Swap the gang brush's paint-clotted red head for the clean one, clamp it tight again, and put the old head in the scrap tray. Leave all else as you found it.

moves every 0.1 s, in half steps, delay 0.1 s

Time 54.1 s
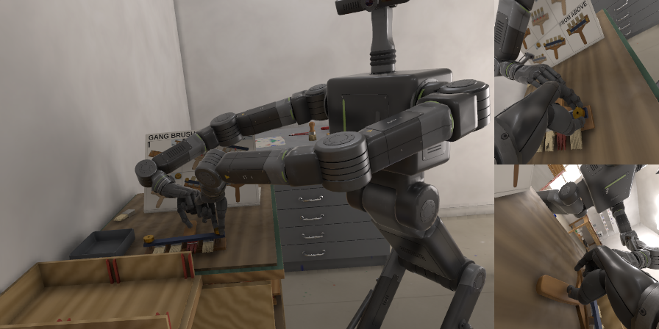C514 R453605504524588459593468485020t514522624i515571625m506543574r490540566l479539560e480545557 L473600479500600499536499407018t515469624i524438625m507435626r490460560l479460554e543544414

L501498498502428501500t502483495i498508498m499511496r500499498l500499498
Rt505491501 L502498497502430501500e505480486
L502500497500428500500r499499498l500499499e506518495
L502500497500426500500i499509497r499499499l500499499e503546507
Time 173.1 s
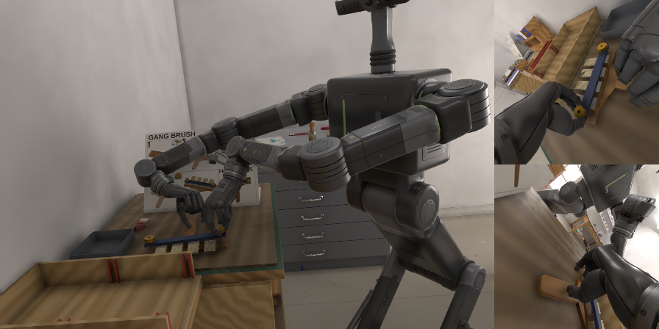C514 R452605504523588459594468485019t514523624i515571625m506543574r490540566l478539560e481549556 L473601480500600499569501572018t514470624i525436626m506437625r491460562l480461556e539551435

L500498500501604498500r500500497l500500498
Rt504487502 L502498501503604500500t501485496i498510497l500500498e527488421
L503498502502604501500i498511497m499505498l500499498
L503498502502602501500t501487496i499510497m500504498r499499499e520480448
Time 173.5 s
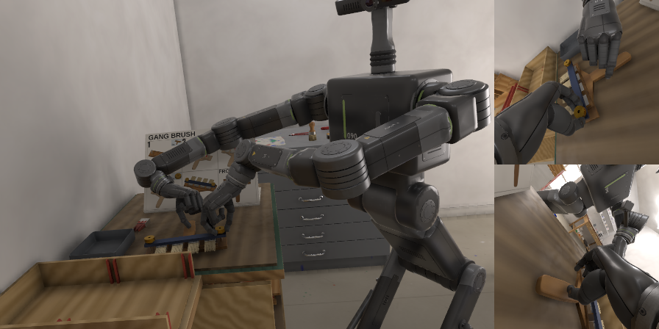C514 R452605504524588460594468485020t515522623i515571625m506543574r490540566l478539560e481549556 L473601479500600499600500508018t515470624i524436626m506437625r491460558l479461553e543548416

L503500502503602500500t501486496i499511497m500505498r499499499l500499499e508456464
L503498502503590500500t501484495i498512496m500507497r499499499l500499499e501452481
Rt503487502 L502498501502576501500t502484495i498513496r500499499
L503498500500572500500r500498499l500499499
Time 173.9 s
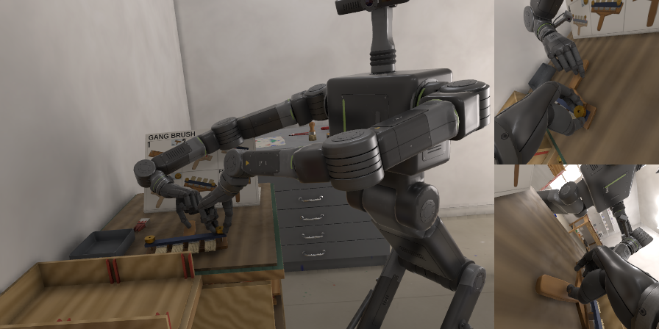C514 R452605504524588460594468485019t515523623i515571625m506543574r490540566l478539560e481549556 L473601480500600500582500442018t514469624i525436626m506437625r490459557l479459552e545541408

L504498501501574498500t502485496i498512497m500506498
L504498501501576498500t502488497i498510497m500505498l500499499
L504498501500582500500t502486496i498511497m500506498r500499499
L504498501498588499500t502484495i498512496
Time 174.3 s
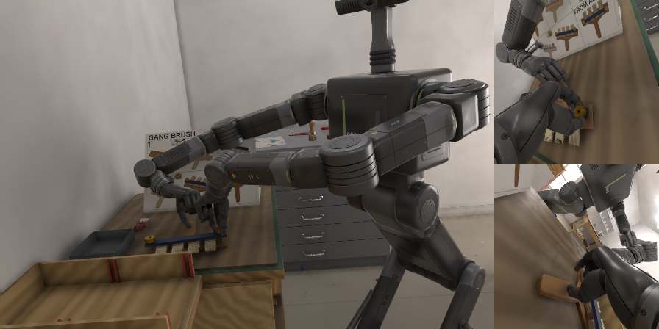C514 R452605504524588459594468485018t515524624i515571625m506543574r490540566l478539560e481549556 L472601480499600500543500409018t514469624i524436626m506437625r490458556l478458551e544546413

Rt504486502 L506498499498578499500t502483495m500507497
L507498500501544498500
Lt503483495i498512496
Rt504485501 L507498497
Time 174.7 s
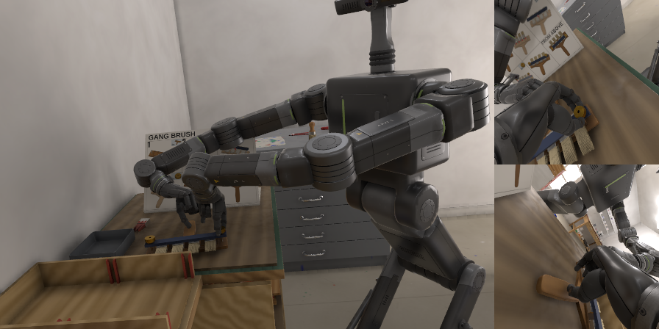C514 R452605504524588459594468485018t514524624i515571625m506543574r490540566l478539560e481549556 L472601480499600501495501400018t514470624i524436626m506437625r490457555l478458551e539547427

Rt504484501
Lt503486496i498509497m500505498
Rt503484501 L507498497498498499500t501495499i499504499m500502499
L508498499498492499500t500501500i500499500m500499500
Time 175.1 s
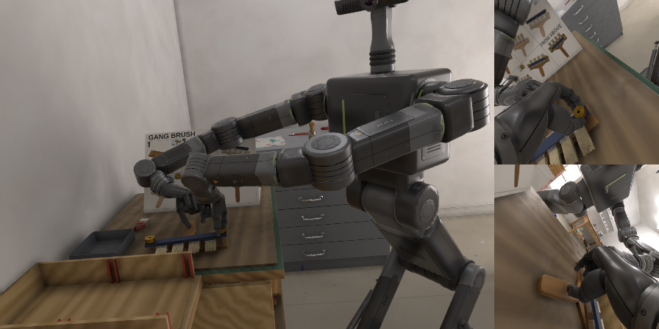C514 R452605504524588460594468485018t515524624i515571625m506543574r490540566l478539560e481549556 L472601480499600501494501400018t514470624i524436626m506437625r490457555l478458551e539547428

L507500497498462499500t500501500m500499500e514498449
L504500498498428499500t501501500i500498500m500499500
L504498498498414499500t501501500i500497500m500498500
L504498498500416500500t501504500i500494500m500496500r500501501l500500501
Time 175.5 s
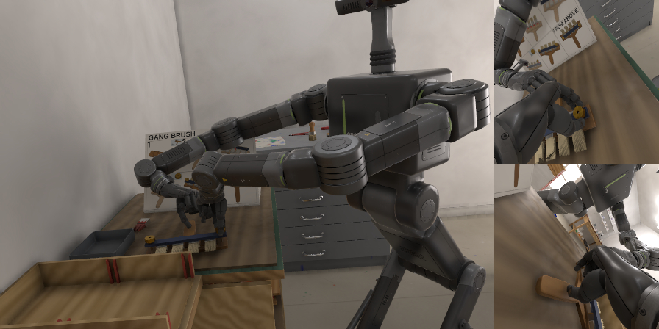C514 R452605504523588460594468485019t514523624i515571625m506543574r490540566l478539560e481549556 L473601480500600500527500404023t513472625i524434626m507433625r490457555l478458551e542547419

L501500498502420501500t501505500m500494500r500502504l500502504
L502500501502424501500r500503505l500501503e509472474
L503500502500428500500t501502500m500499500r500501506l500501504e504500491
L502498501500424500500l500500503e506532502
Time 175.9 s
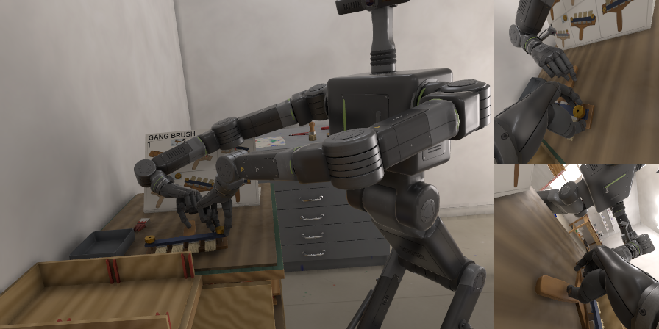C514 R452605504524588460594468485019t515523624i515571625m506543574r490540566l478539560e481549556 L473601480499600499574500432033t514477625i524429626m507428625r490460560l478459554e545541409

L501498498500418500500r500500502l500500503
L498496499502410501500r500500502
L498498499500406500500r500500503l501501503
L500498500500400500500
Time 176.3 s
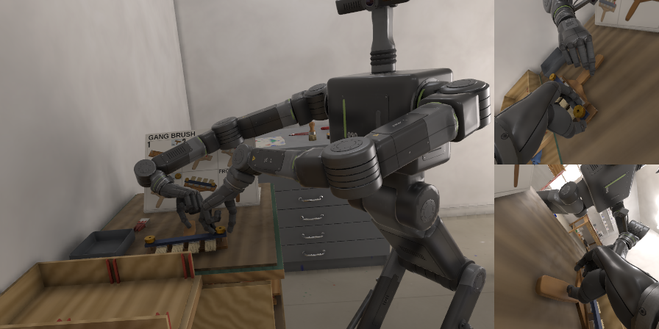C514 R452605504523588460594468485019t514523624i515571625m506543574r490540566l478539560e481549556 L473601480500600500599500485033t515477625i524429626m507429625r490460564l478459557e545546411

L500498500500396500500l501500501e472510578
L500500500498396499500l500501501
L501500498498398499500
Rt504486501 L503500500498404499500e481506599
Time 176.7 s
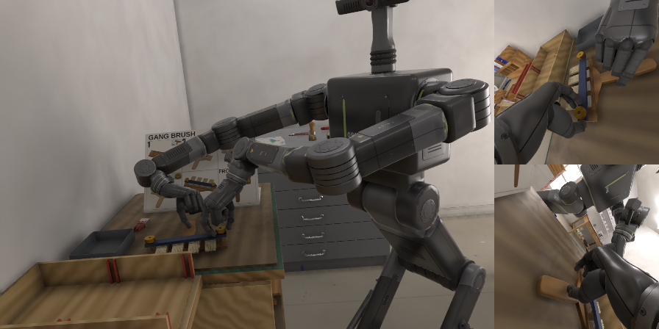C514 R452605504524588459594468485019t514523624i515571625m506543574r490540566l478539560e481549556 L473601480500600500584500554033t515477625i524429626m507429625r490460566l478461560e540549425

L503500500498438499500
L503498500498474499500
Rt504486502
hold
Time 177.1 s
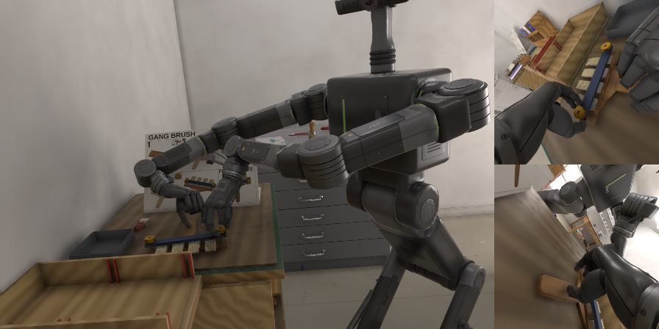C514 R452605504524588459594468485019t514523624i515571625m506543574r490540566l478539560e481549556 L473601480500600500559500581033t515477625i524429626m507429625r490460566l478461560e538550438

L501500498
Lt500494500i499507500m500505500
hold
Rt504486501 Lt500495500i500508499m500505500
Li500505499m500505500
